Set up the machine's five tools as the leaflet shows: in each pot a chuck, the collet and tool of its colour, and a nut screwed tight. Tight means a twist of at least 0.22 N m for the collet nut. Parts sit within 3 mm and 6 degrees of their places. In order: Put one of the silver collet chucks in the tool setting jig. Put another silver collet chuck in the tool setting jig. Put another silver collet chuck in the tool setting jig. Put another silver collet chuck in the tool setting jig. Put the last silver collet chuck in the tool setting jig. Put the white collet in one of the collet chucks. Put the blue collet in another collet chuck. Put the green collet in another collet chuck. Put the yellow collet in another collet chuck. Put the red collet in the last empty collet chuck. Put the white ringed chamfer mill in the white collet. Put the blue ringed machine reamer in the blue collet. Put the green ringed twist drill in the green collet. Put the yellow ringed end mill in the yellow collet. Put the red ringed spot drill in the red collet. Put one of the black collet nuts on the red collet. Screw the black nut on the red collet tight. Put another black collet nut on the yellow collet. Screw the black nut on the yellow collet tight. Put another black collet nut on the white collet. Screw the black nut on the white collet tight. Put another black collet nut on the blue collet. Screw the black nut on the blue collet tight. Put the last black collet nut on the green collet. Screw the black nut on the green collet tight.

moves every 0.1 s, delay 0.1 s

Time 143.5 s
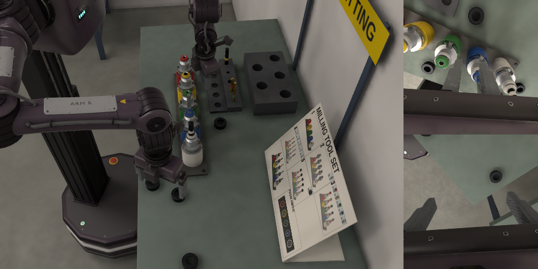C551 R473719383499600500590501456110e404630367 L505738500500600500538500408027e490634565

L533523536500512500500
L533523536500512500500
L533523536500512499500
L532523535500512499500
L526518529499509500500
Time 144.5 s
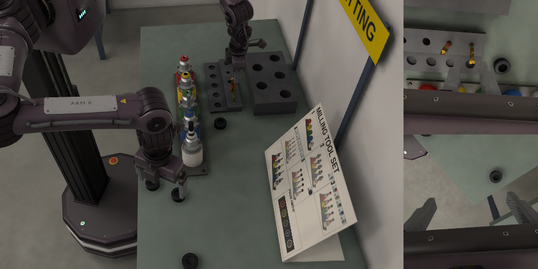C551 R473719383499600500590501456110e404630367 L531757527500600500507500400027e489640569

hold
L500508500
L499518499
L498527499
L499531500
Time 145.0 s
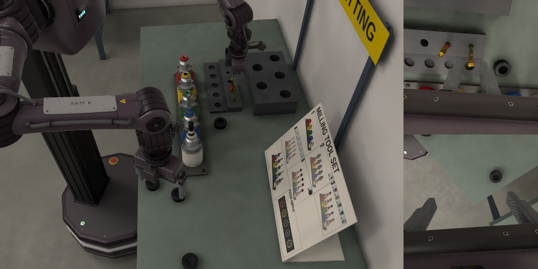C551 R473719383499600500590501456110e404630367 L531762526500600500508500400027e489645565

L498532501
L499530501
L499524501
L499516501
L499508501500500500500
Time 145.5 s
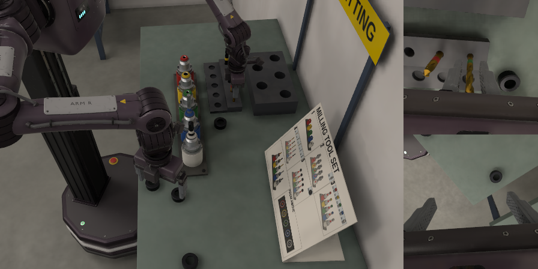C551 R473719383499600500590501456110e404630367 L531777526500600500508500400027e488654559

hold
hold
L498499501500500500474
hold
hold
L499499501
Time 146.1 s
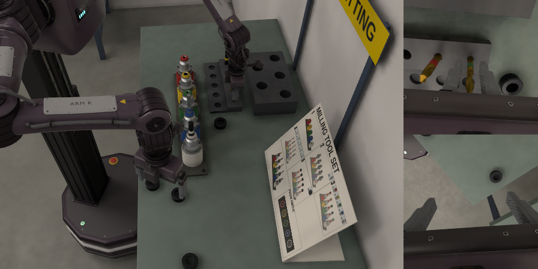C551 R473719383499600500590501456110e404630367 L531779526500600501508501400022e487656558

hold
hold
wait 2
L499486501
L499473501
L499461501
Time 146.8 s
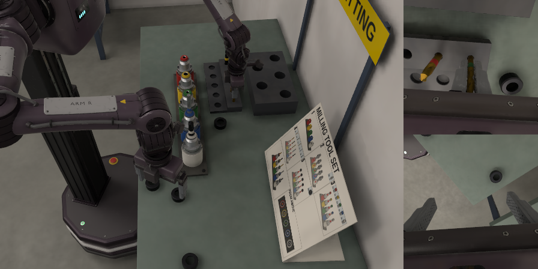C551 R473719383499600500590501456110e404630367 L531777526500600501508501400009e488655559

L498454501e503468516
L493451499e501468517
L485453496500499500500e499471517
L475460491500496500500
L467468487500494501500
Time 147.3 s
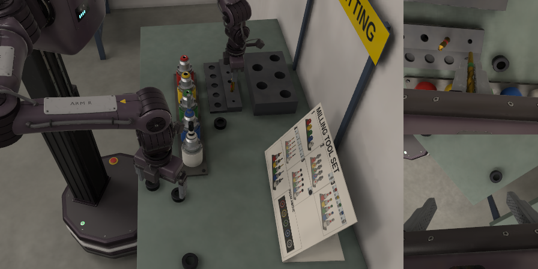C551 R473719383499600500590501456110e404630367 L526751524501600500509500400009e488636573

L460478484500493501500
L457485482500492501500
L455488482500492500500
L455489482500492500500
L455490482500493500500e503499493
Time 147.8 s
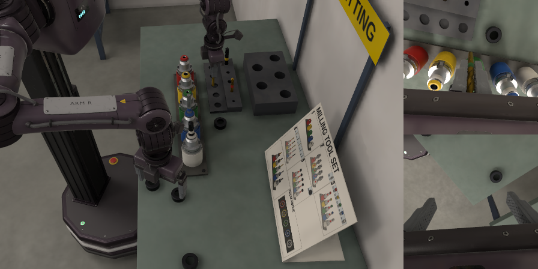C551 R473719383499600500590501456110e404630367 L504741515501600500523500403009e487634576

L457491483500493501500e505498489
L466492487500494501500
L476495491500496500500
L487497496
hold
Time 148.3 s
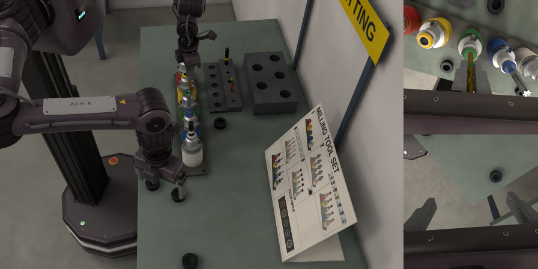C551 R472719383499600500590501456110e404631367 L486737507501600500533500406009e488633572

hold
hold
L498504501
L497508501
L498509501
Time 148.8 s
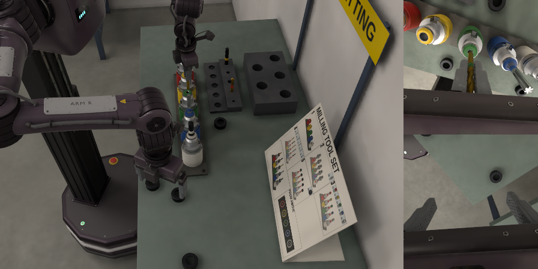C551 R473719383499600500590501456110e404631367 L485738507500600500533500406009e488635572

L499507501
L499506501499500501500
L499506501
L499507502
L499510501
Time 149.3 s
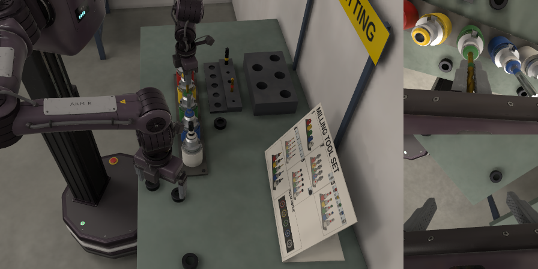C551 R473719383499600500590501456110e404631367 L485743507499600500533500406009e488637571

L499512501
L500513501
L499514501
L499512501500500499500
L499506501
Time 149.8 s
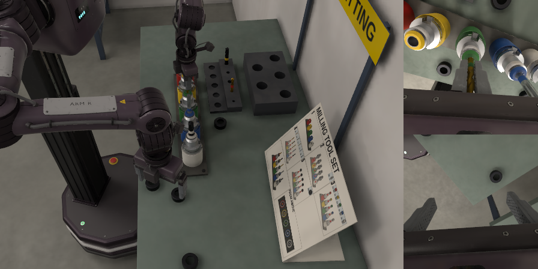C551 R473719383499600500590501456110e404631367 L485750507500600500533500406009e488641570

L499502501
hold
hold
L499500501500500500518
hold
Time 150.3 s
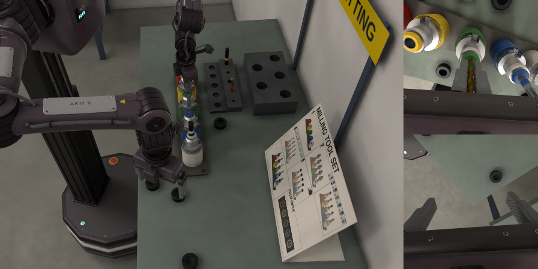C551 R472719383499600500590501456110e404631367 L485751507500600500533500406009e488642569

hold
hold
hold
hold
hold
hold
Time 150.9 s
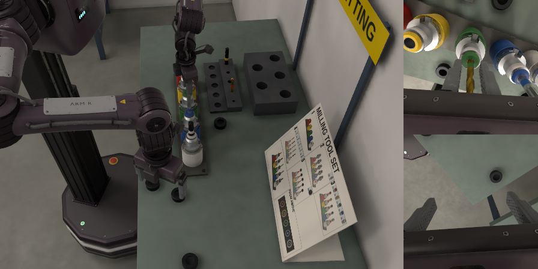C551 R472719383499600500590501456110e404631367 L485751507500600500533500406027e488642569

L511496506
L523493512500499500500
L529494522499495500500
L530497533499490500506e492493522
L526501542500486500500e490493525
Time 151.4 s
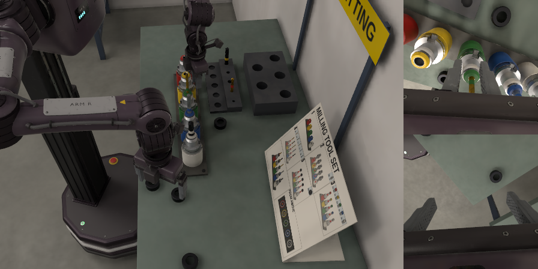C551 R473719383499600500590501456110e404631367 L495749514500600500539500408027e487639574

L520504546500483500500
L517505548500481500500
L517505547500480500500
L518505547500480500500
L518505547500481500500
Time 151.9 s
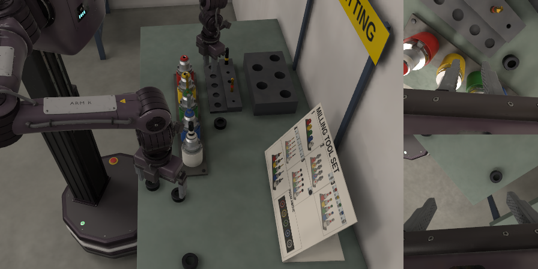C551 R472719383499600500590501456110e404630367 L508752541500600500570500429033e477638593

L518505547500481500500e488500515
L518505547500481500500e491499511
L518505548500481499500
L517505548501481499500
L517505546500481500500
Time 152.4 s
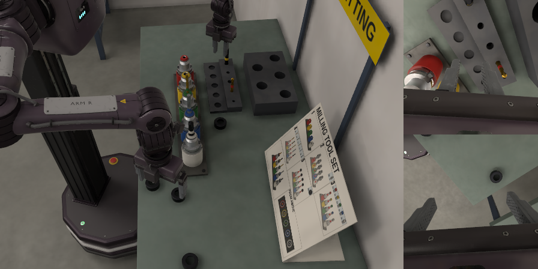C551 R473719383499600500590501456110e404631367 L517755565500600499590500456033e471638600

L517505544500482500500
L513504536500485500500
L509502524500490500500
L503500512501495500500
L500499503
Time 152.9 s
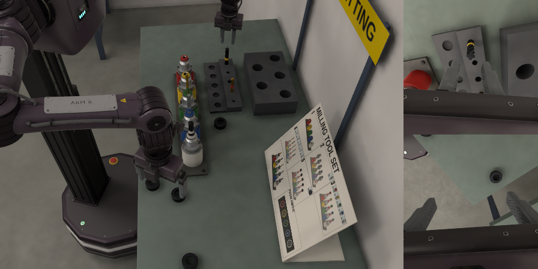C551 R473719384499600500590501456110e404631367 L525757584499600500598500482033e469641602

hold
hold
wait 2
L499499499
L498499498
hold
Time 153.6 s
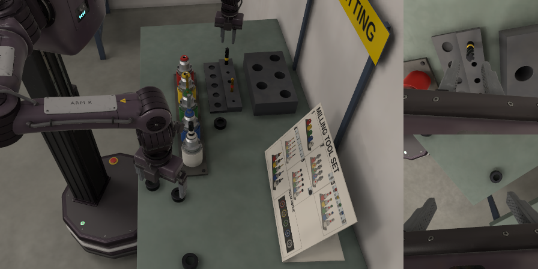C551 R473719384499600500590501456110e404631367 L525757584500600500598500482033e469641602

hold
hold
L499508501
L499517502
L498525501500500499500e509511488
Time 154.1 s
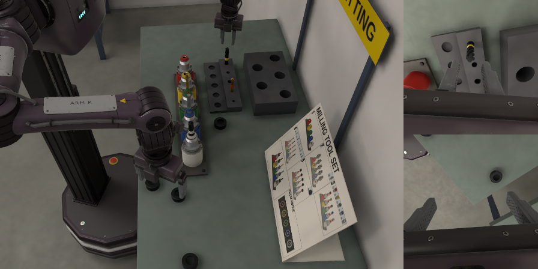C551 R473719384499600500590501456110e404631367 L525761584500600500598501482033e470643601

L499530500
L499532500
L499530500
L499523500
L499515500
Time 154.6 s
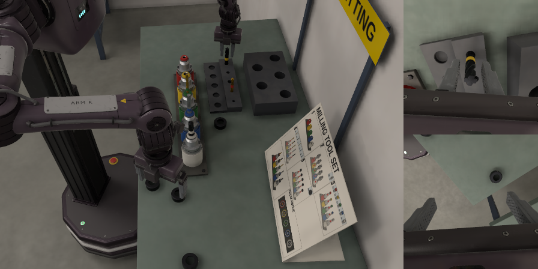C551 R473719384499600500590501456110e404630367 L525777584500600500598500482033e474652593

L499507500
hold
hold
L499498500500500500467
hold
hold
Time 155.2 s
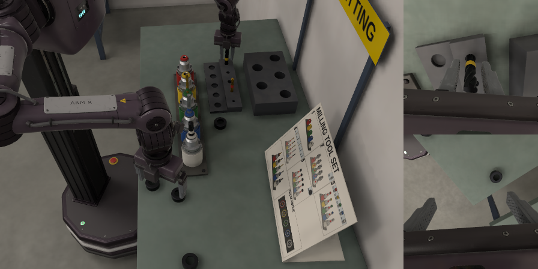C551 R473719384499600500590501456110e404630367 L525779584500600500598500482033e474653592

hold
hold
hold
hold
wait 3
L499486500
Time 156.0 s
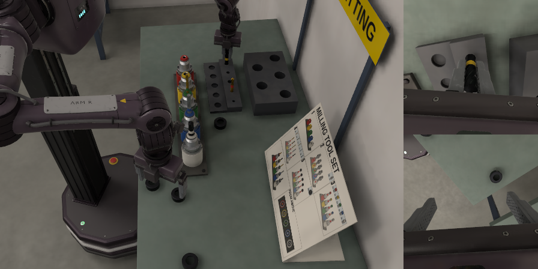C551 R473719384499600500590501456110e404630367 L525779584500600500598500482015e474653592

L498471500
L498457500
L497449499
L492448493e488474518
L487452485500502500500e486477516
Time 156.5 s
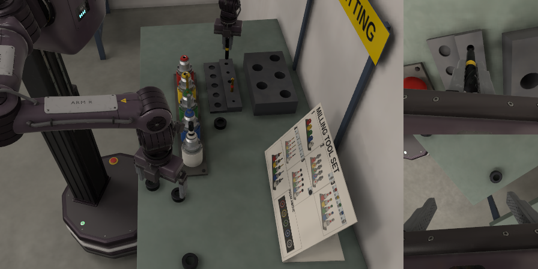C551 R473719384499600500590501456110e404630367 L525762584501600500598499482015e470643601

L479461475500507500500e488485513
L472471467500512501500e492489508
L468482462500513501500
L467489460500512500500
L466491459500512500500
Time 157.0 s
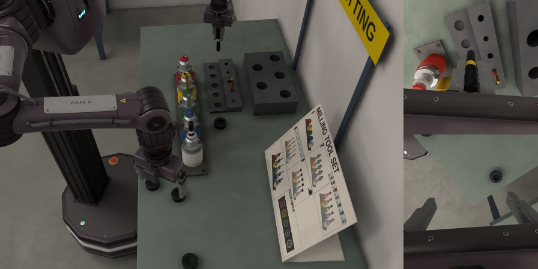C551 R473719384499600500590501456110e404630367 L513744569501600500594499467015e463635608

L466491459500512500500
L466492459500512500500
L465492459500512501500e516498488
L466491459500511501500e520497484
L468492461500511500500e521499482
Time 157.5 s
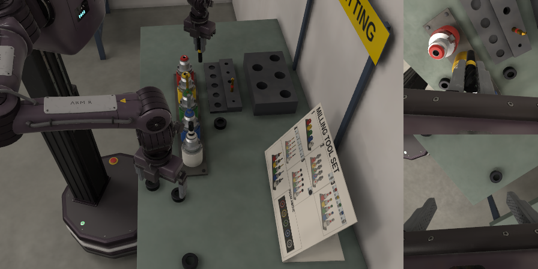C551 R473719384499600500590501456110e404630367 L492739545500600500583500445015e468634603

L474494469499509500500e517500483
L481495479499506500500
L490496490500503500500
L496498498
hold
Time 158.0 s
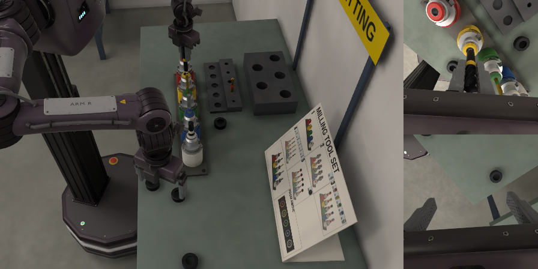C551 R473719383499600500590501456110e404631367 L483737532501600500576499435015e474634598

hold
hold
hold
hold
L500500501
hold
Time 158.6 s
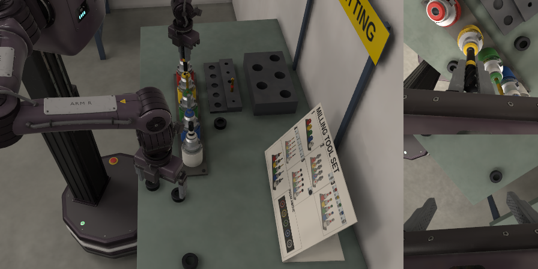C551 R473719383499600500590501456110e404631367 L483737532501600500576499435015e474634598

hold
hold
L498504500
L498509500500500501500
L499509501
L499506500
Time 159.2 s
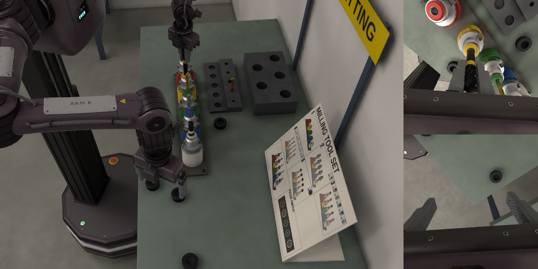C551 R473719383499600500590501456110e404631367 L482740532500600500576500435015e475636597

L499505500
L499505501
L499507501
L499510501
L499512501
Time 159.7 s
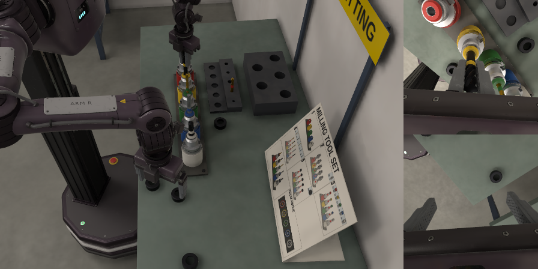C551 R473719383499600500590501456110e404631367 L482744532500600500576500435015e475638596

L499513501
L499513500
L499510500
L499505501
L499501501
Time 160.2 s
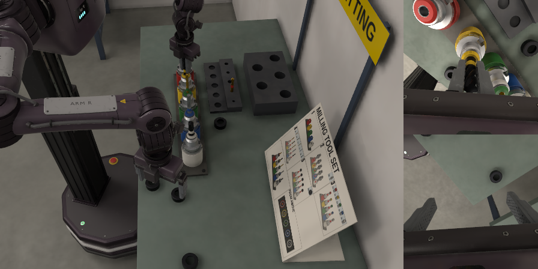C551 R473719383499600500590501456110e404631367 L482750532500600500576500435015e476641594

hold
hold
L499500501500500500518
hold
hold
hold
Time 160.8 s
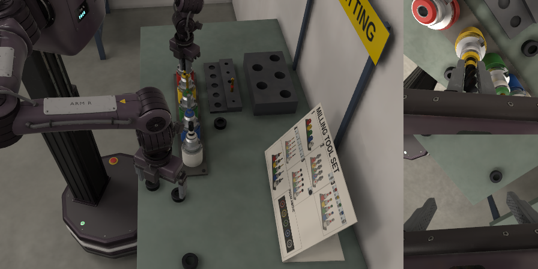C551 R473719383499600500590501456110e404631367 L482751532500600500576500435025e476641594

hold
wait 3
L500488502
L502477505
L510476515499498500500e489484514
L520481526500496500496e485487518
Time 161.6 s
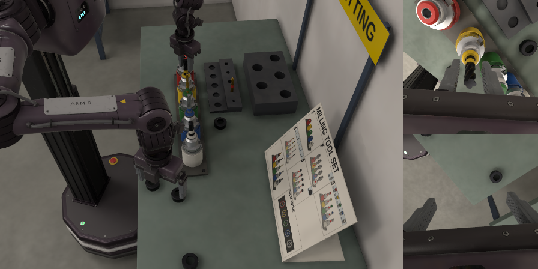C551 R473719383499600500590501456110e404630367 L484745533500600500576500435033e473637598

L529492530500494500500e487493514
L535504527500493500500
L540511515500493500500
L542516503500493500500
L542518495500494499500
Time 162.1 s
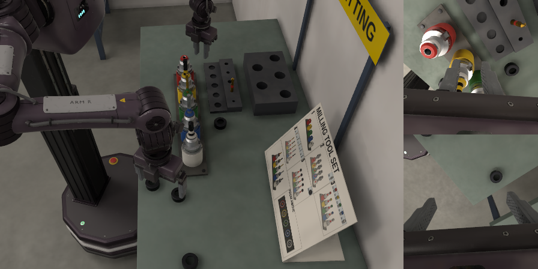C551 R472719384499600500590501456110e404630367 L500744545499600500583500444029e471635601

L541518493500494499500
L540518493500494499500
L538517494500494499500e521509466
L529513495500495499500e516507471
L521508496500497499500e510509479
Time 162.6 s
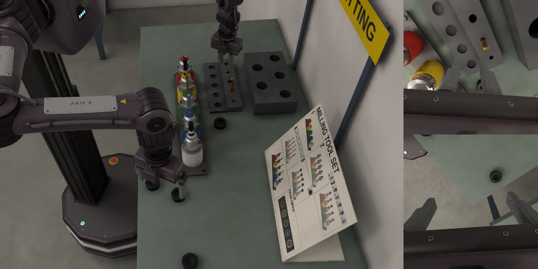C551 R473719383499600500590501456110e404630367 L523755542499600500589500454029e481641586

L510504499
hold
hold
hold
L499508501
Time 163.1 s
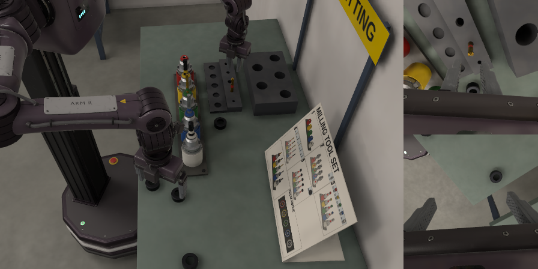C551 R472719383499600500590501456110e404630367 L529757541500600500590500457029e484643581

L499518501
L498527500
L499531500
L499532501
L499530501
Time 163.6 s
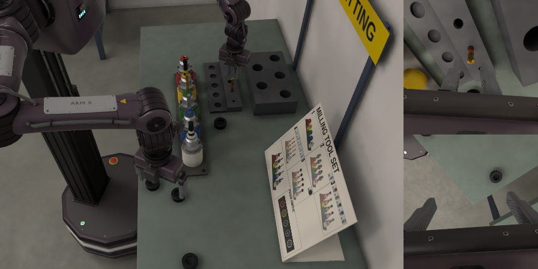C551 R473719383499600500590501456110e404630367 L529770541500600500590500457029e484652575

L498523501
L498516501
L499508501
hold
hold
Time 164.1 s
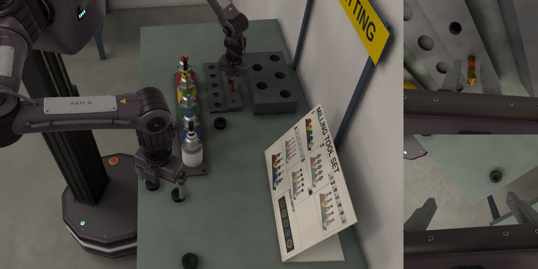C551 R473719383499600500590501456110e404630367 L529780541500600500590500457029e484657571

L499498500501500500471
hold
hold
hold
hold
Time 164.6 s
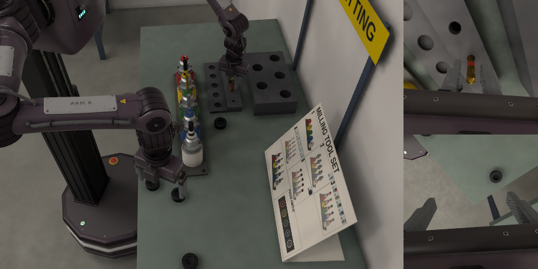C551 R473719383499600500590501456110e404630367 L529779541500600501590500457029e484657571

hold
L499500501
hold
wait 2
L499486501
L499471501
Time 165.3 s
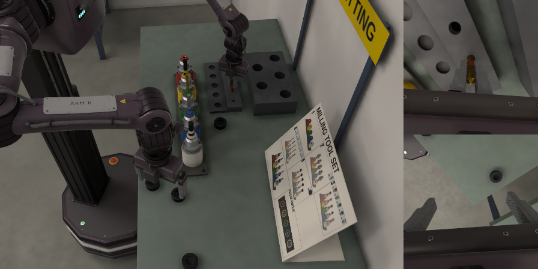C551 R473719383499600500590501456110e404630367 L529779541500600501590500456011e484656572

L498457501e502473516
L496450502e500468518
L490449504
L483453506500503501500
L478464507500515500500
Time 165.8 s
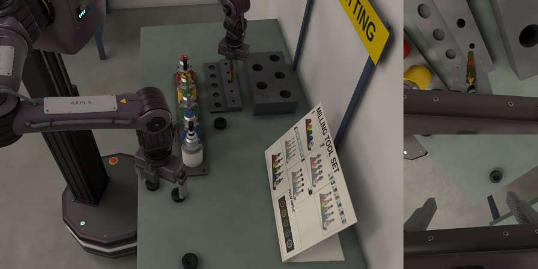C551 R473719383499600500590501456110e404630367 L526754542500600501590500456011e482640586

L475475508500527500500
L468483511500534501500
L461487513500537501500
L457489514500537500500
L455490514500537500500
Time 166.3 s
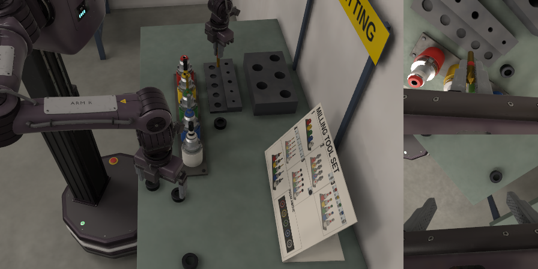C551 R473719383499600500590501456110e404630367 L512743547500600500558500418011e474634597

L455491515500537501500
L456491514500537501500
L460492512500534500500e469506523
L465493511500529500500e470509519
L474494509500521501500e480504511
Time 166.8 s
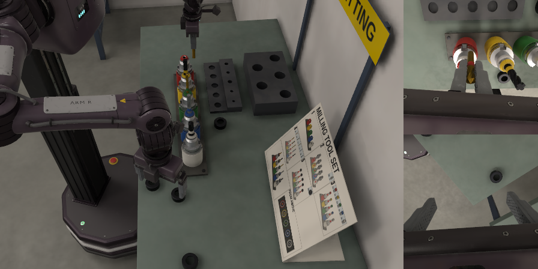C551 R472719383499600500590501456110e404630367 L488738554501600500492500400011e458633612

L484496506500514501500
L492498503500507500500
hold
hold
hold
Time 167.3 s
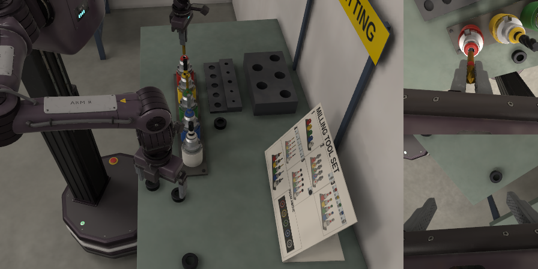C551 R473719383499600500590501456110e404630367 L480737557500600500469500405011e450634616

L498505500
L498510500
L499509500
L499507500
L499505500
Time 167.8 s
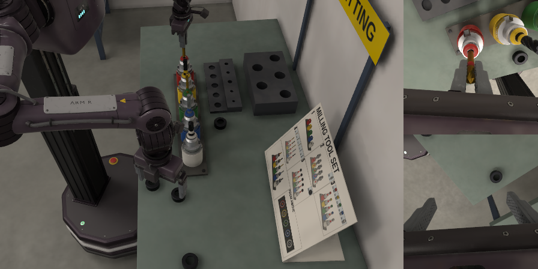C551 R473719383499600500590501456110e404630367 L480741557500600500469500405011e452635615

L499505500
L499508501
L499511501
L499512500
L499512500
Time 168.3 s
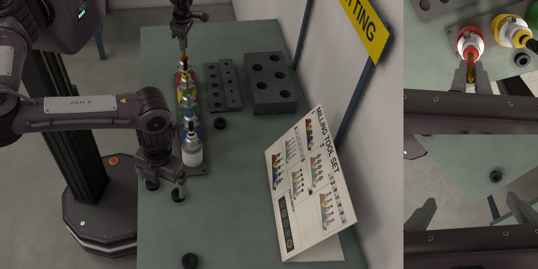C551 R473719383499600500590501456110e404630367 L480745557500600500469500405011e454636614

L499512500
L499511500
L499506501
hold
hold
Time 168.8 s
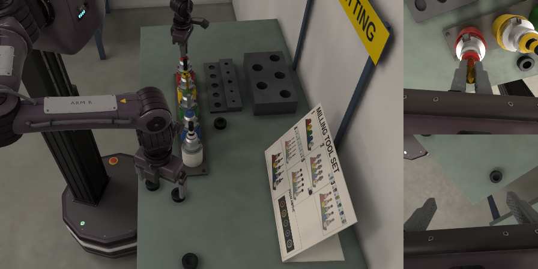C551 R473719383499600500590501456110e404630367 L480751557500600500469500405011e456637613

L499500500500500500518
hold
hold
hold
hold
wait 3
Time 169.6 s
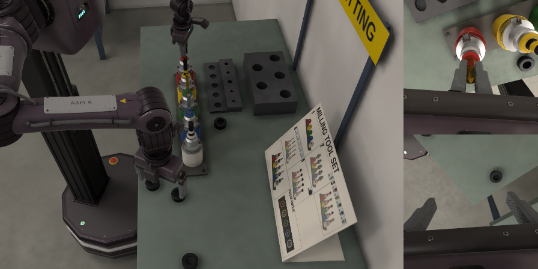C551 R473719383499600500590501456110e404630367 L480751557500600500469500405011e456637612

hold
hold
hold
hold
L499486501
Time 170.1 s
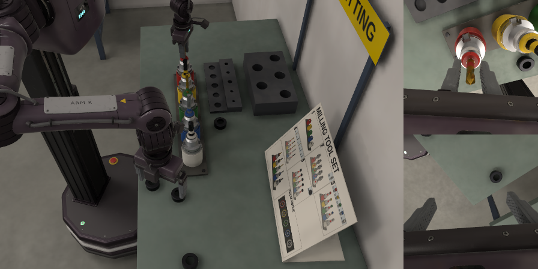C551 R473719383499600500590501456110e404630367 L480751557500600500469500405029e456637612

L499471501
L498458500
L497452499500500500536
L494459493500495500500
L490473487501488500500
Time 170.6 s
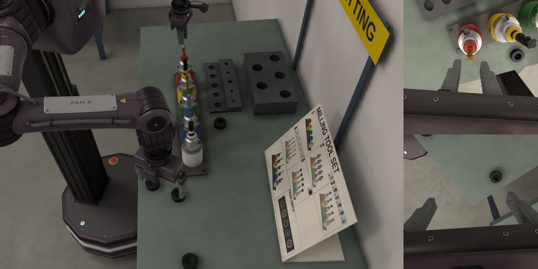C551 R472719384499600500590501456110e404630367 L480732556501600499470500404029e449634617

L486497481501479501500
L483519477500471501500
L481534475500468500500
L481539474500469500500
L480541474499470500500
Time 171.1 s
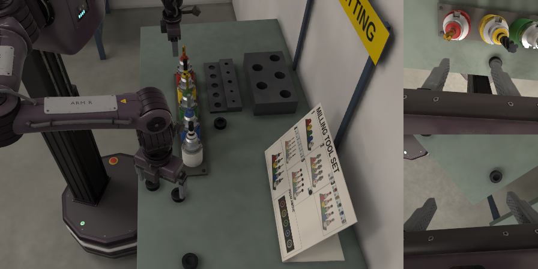C551 R473719383499600500590501456110e404630367 L471739544500600501517501402065e459636611

L480540474499470499500
L479540474500470499500e528527467
L480541474500470500500
L481541474499470500500
L480540475499471500500
